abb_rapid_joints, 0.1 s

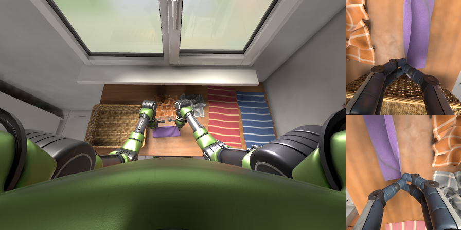R joints -25 2 77 21 -111 28, 367 -41 88, 5 7 -100, 100 -5 5, 0, tips 0 -2 144, 12 6 146, -12 0 145. L joints -13 -2 81 11 -115 11, 362 131 84, 4 -6 -100, -100 3 -4, 0, tips 0 4 145, 12 -2 147, -12 -3 146. Torso joints 798. Base. Head 0 69. Camera 89 0 1027, 36 0 -93, 0 -100 0
T_ROB_R: MoveAbsJ [-25.0,2.3,76.9,20.6,-110.6,28.1], vmax, fine, tool0;
T_ROB_R: g_MoveTo 0.0;
T_ROB_R: Set_thumb [0.0,-2.0,144.1];
T_ROB_R: Set_index [11.5,6.5,146.5];
T_ROB_R: Set_middle [-11.5,0.5,145.1];
T_ROB_L: MoveAbsJ [-12.8,-2.4,81.3,10.5,-115.0,11.2], vmax, fine, tool0;
T_ROB_L: g_MoveTo 0.0;
T_ROB_L: Set_thumb [0.0,4.5,145.4];
T_ROB_L: Set_index [11.5,-2.4,146.9];
T_ROB_L: Set_middle [-11.5,-2.9,146.2];
Set_torso [797.6];
Set_base [0.0,0.0,0.0];
Set_head [0.0,68.7];

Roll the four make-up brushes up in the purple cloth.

T_ROB_R: MoveAbsJ [-24.2,4.6,72.6,20.4,-110.0,26.9], vmax, fine, tool0;
T_ROB_R: g_MoveTo 0.1;
T_ROB_R: Set_thumb [0.0,16.1,133.5];
T_ROB_R: Set_index [11.5,-10.7,138.0];
T_ROB_R: Set_middle [-11.5,-12.5,138.0];
T_ROB_L: MoveAbsJ [-12.5,-0.4,77.8,10.1,-114.5,10.2], vmax, fine, tool0;
T_ROB_L: g_MoveTo 0.6;
T_ROB_L: Set_thumb [0.0,-17.5,132.5];
T_ROB_L: Set_index [11.5,14.6,138.2];
T_ROB_L: Set_middle [-11.5,13.0,137.9];
Set_base [0.1,0.0,0.0];
